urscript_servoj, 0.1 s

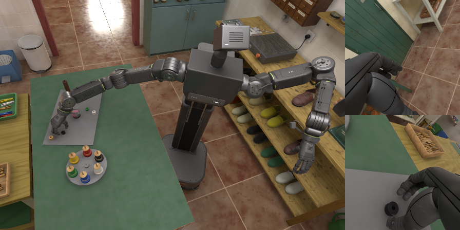R joints -10 60 26 50 73 -47 -24, 339 -747 39, 0 0 -100, 87 -49 0, 37, tips 12 14 105, 20 64 105, 5 64 105, -9 34 55, -18 33 50. L joints 32 122 -31 126 101 -43 23, 393 410 333, 0 0 -100, -100 0 0, 81, tips 13 10 103, 18 -89 104, 3 -90 105, -11 -90 102, -24 -88 86. Torso joints 815. Base. Camera 920 -145 1156, -61 -1 -79, -18 98 12
servoj([-0.1775, 1.0545, 0.4602, 0.8762, 1.2739, -0.8234, -0.4262]) # right
rq_move(136) # right
set_thumb([0.012, 0.014, 0.105]) # right
set_index([0.020, 0.064, 0.105]) # right
set_middle([0.005, 0.064, 0.105]) # right
set_ring([-0.009, 0.034, 0.055]) # right
set_little([-0.018, 0.033, 0.050]) # right
servoj([0.5536, 2.1348, -0.5409, 2.1969, 1.7642, -0.7578, 0.4072]) # left
rq_move(0) # left
set_thumb([0.013, 0.010, 0.103]) # left
set_index([0.018, -0.089, 0.104]) # left
set_middle([0.003, -0.090, 0.105]) # left
set_ring([-0.011, -0.090, 0.102]) # left
set_little([-0.024, -0.088, 0.086]) # left
set_torso([0.815])
set_base([0.000, 0.000, 0.0000])

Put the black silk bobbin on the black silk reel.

servoj([-0.1446, 1.0329, 0.4351, 0.8417, 1.2686, -0.7963, -0.4536]) # right
rq_move(159) # right
set_thumb([0.012, 0.018, 0.104]) # right
set_index([0.020, 0.061, 0.105]) # right
set_middle([0.005, 0.061, 0.105]) # right
set_little([-0.018, 0.033, 0.049]) # right
